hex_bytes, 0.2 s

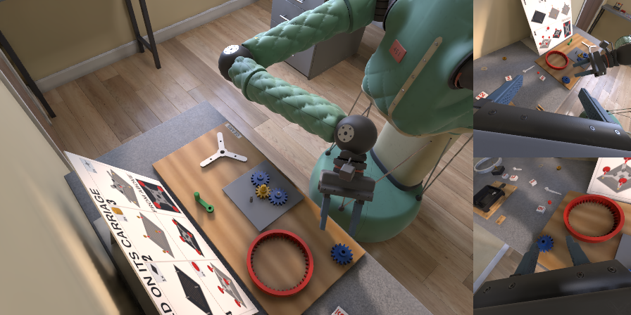R 221 678 304, -16 67 -73, -98 0 21, 53. L 376 506 109, -77 57 27, 33 0 94, 110. Camera 757, -1 81 59, 100 1 0

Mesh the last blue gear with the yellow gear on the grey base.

85472A86A83C7FC7C9837801800801800800800000
